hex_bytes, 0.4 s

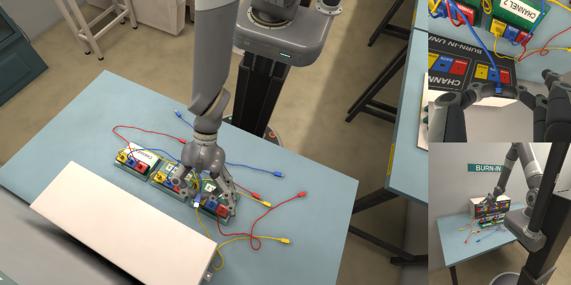R -33 639 179, -9 81 -58, 98 -1 -17, 9, tips 0 -20 158, 30 95 176, 0 13 160, -30 94 176. Base. Camera 839, 1 87 49, 100 -1 0

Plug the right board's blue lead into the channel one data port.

7477D09408787F1979FFF800800800800800800800800800800800800800800800
